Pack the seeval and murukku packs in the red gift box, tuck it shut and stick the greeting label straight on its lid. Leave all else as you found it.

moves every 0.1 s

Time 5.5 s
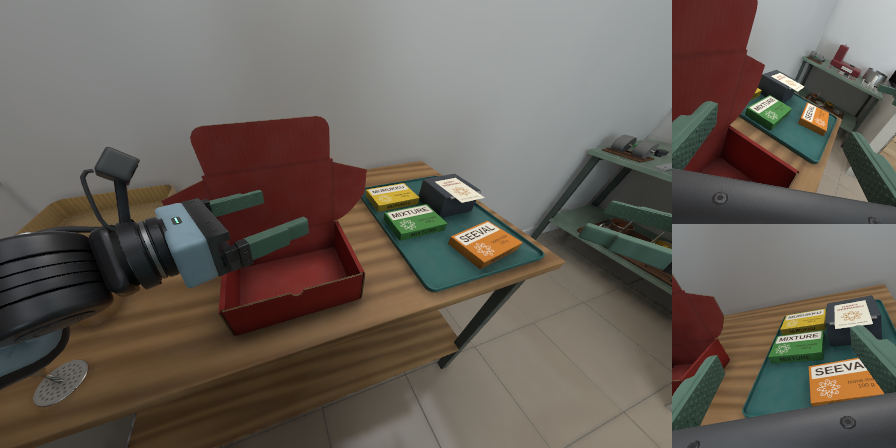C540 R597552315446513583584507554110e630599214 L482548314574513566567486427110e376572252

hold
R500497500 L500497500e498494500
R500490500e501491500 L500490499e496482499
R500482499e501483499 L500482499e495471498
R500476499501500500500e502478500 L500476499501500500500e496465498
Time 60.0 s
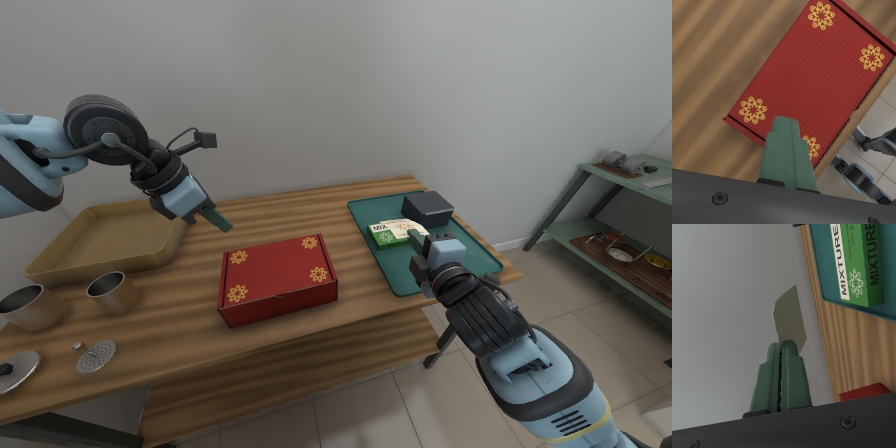C540 R540584340483515597502599485000e604616247 L447575334528593524565500424000e380529264

R447500485499497500500 L504510509500497500500
R448500484500497500500 L504510509500497500500
R446501486 L504511509500497500500
R445502490499498500500 L504510509500497500500
R445502491499497500500 L503509509500497500500
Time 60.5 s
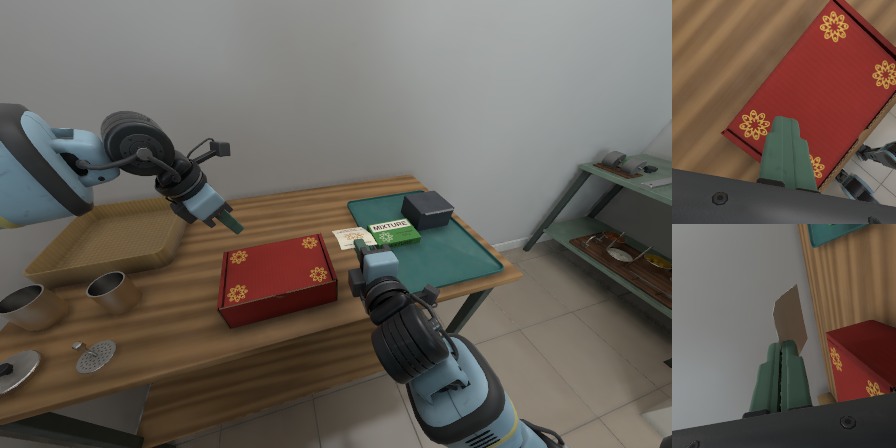C540 R511584333479516596503599484000e578623252 L449581339527593526570499428000e383531268

R446503491500497500500 L503509508501497500500
R446503491500497500500 L504508507501498500500
R445503491500497500500 L503506506500498500500
R445503492499497500500 L502505505500498500500
R447503492499497500500 L501505504
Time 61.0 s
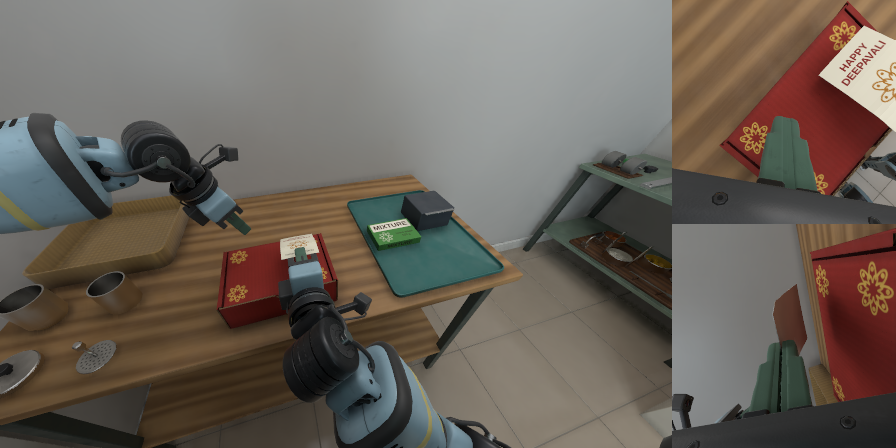C540 R481586328474517595504599484000e554623253 L451584343526593527573500431000e385533271

R457503493 L501504503500499500500
R470502495500498500500 L501503502
R485501497
hold
R500500500
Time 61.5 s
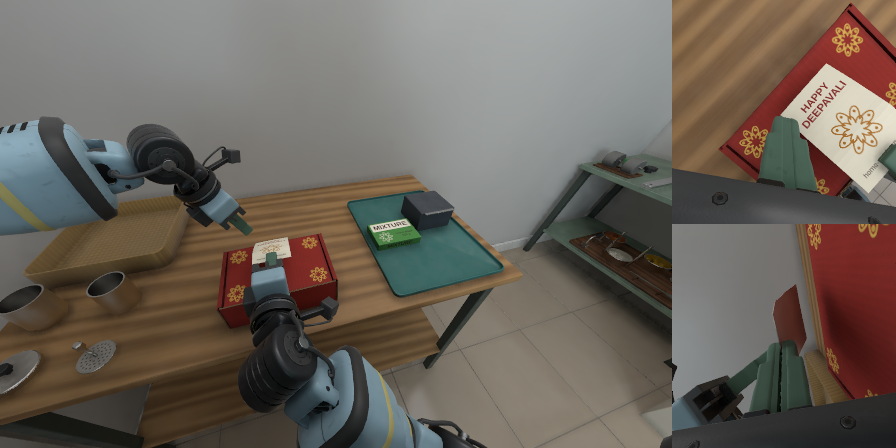C540 R470587326472517595505599484000e544621252 L451586344526593527573500432000e386533272

hold
L500500501
hold
R501506500 L506504501
R501517499 L516512502e510500509
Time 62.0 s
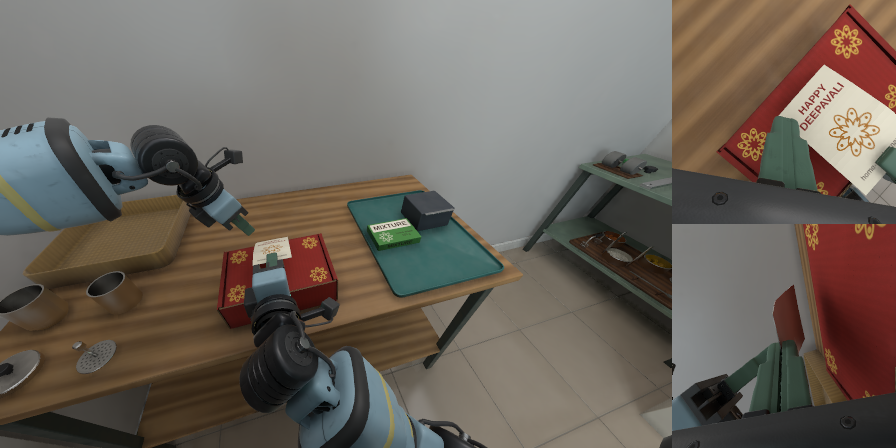C540 R470587327472517595505599484000e545621252 L452586344526593527573500432000e387533272

R501524498 L525519504
R502524498 L529522505
R501520498 L524522503
R501516498 L514518502
R500511499 L506515501
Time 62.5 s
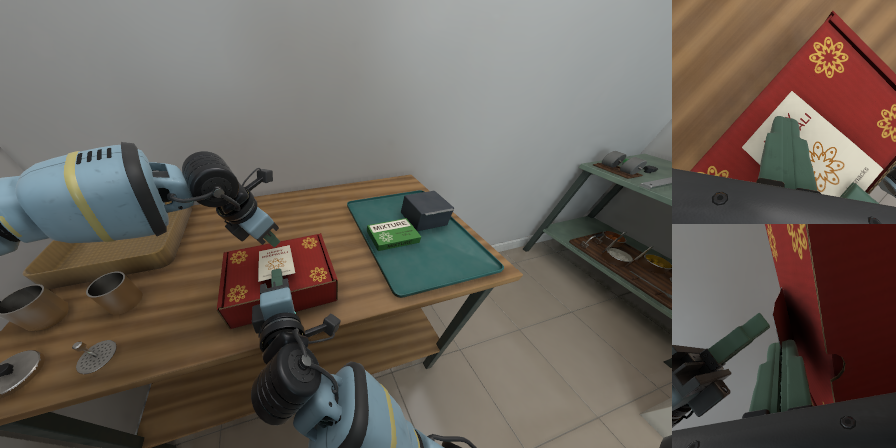C540 R470599325472517595505599484000e550624248 L464598346525593527573500432000e394537279

L502514501
L501514500
L501514500
L500511499
hold
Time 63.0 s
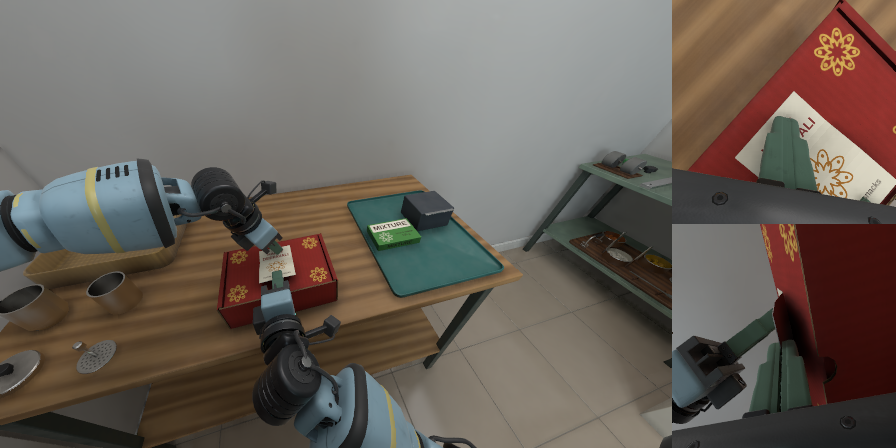C540 R470600326472517595505599484000e550624247 L465604346526593528573500432000e395540280

R500500499
hold
hold
R500499500500501500514
hold
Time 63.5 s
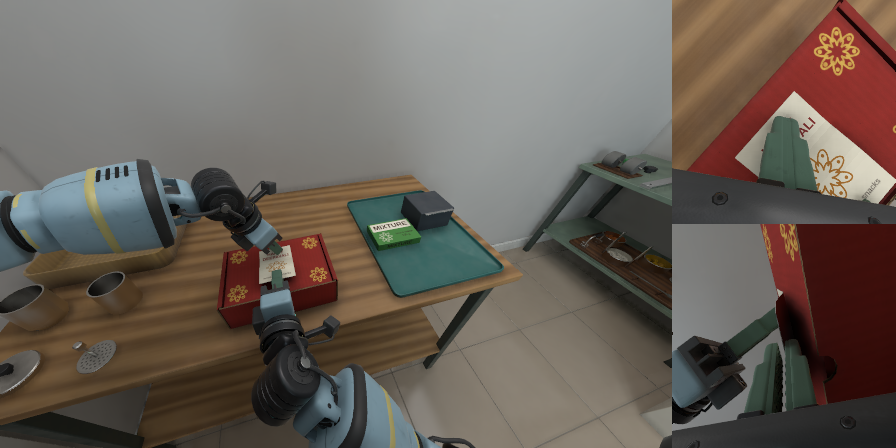C540 R470600325473517595505599484012e550624247 L465604346525593528573500432000e395540280

R500500500
hold
R503500491 L500502500
R508498474e509506488 L500504500
R520493471500500500510 L499501501
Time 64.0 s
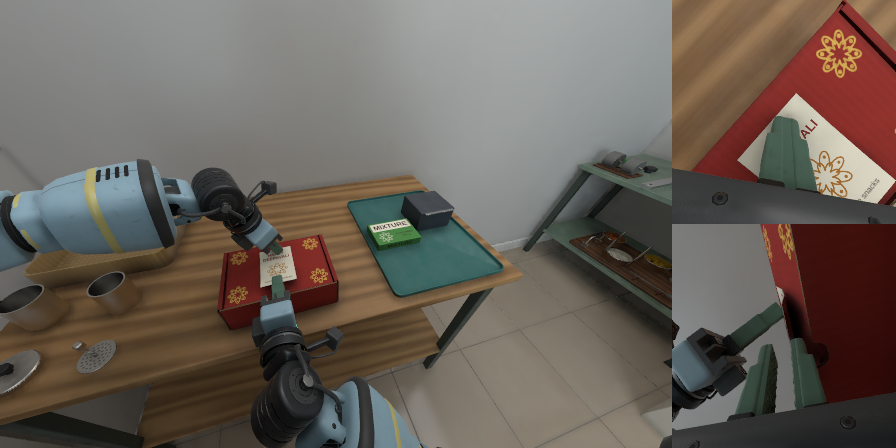C540 R473599318473517595505599484015e551625245 L465604346526593528573500432000e395540280

R537487487 L499496501
R547483504500500500514 L502493491
R551481510 L508494474e493488494
R551480511500500500510 L508501471e491492493
R550480512 L505508484
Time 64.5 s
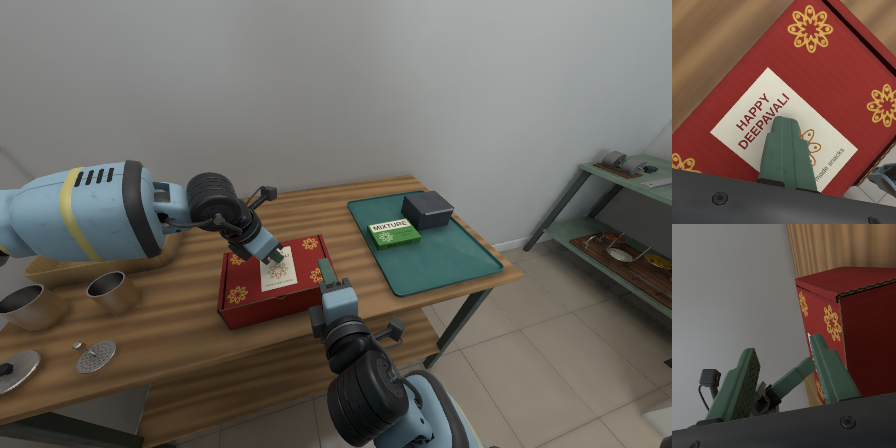C540 R496590320473517595505599484045e569627246 L467602338525593528573500432000e392537278

R549482514500500500510 L501511497
R549481515 L500506501
R543483511500500500505 L500501501
R534487507 L500496501
R522492504 L503492491
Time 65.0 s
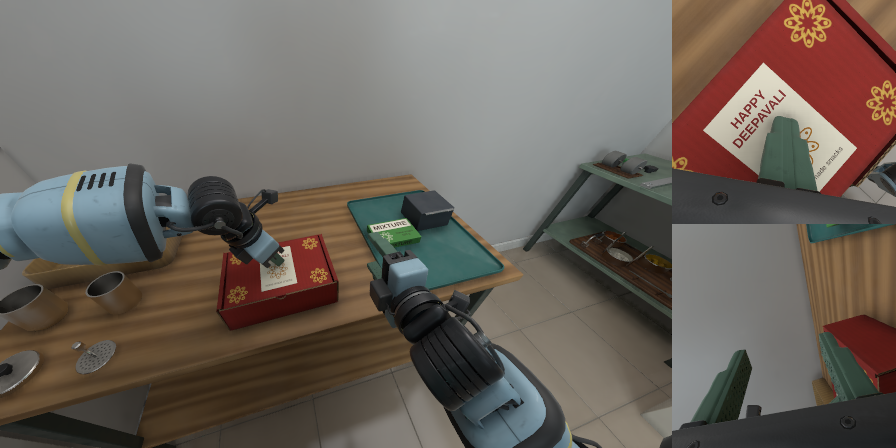C540 R521581326472517595505599483060e589622250 L468603336525593527573500432000e392538277

R509496501 L507494474
L508501471
L504510485
R500501501 L501512497
hold
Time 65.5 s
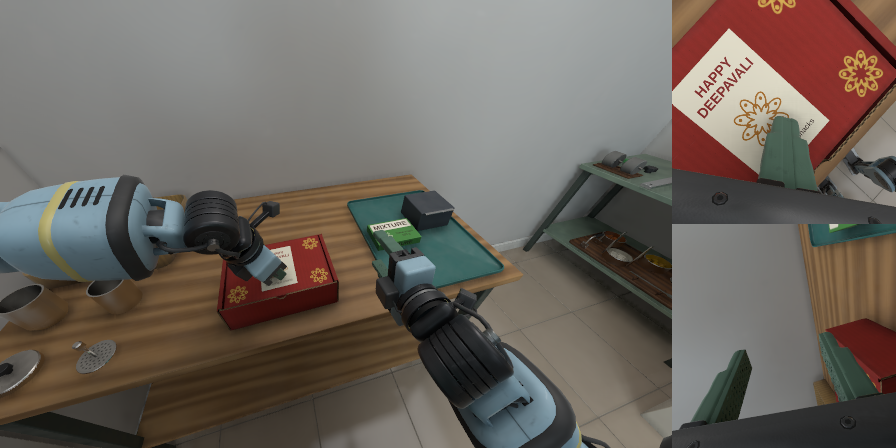C540 R522580326472517595505599484060e591621250 L470604328525593528573500432000e391538276

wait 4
R500501502
hold
hold
hold
L497487499500500500510e496492496
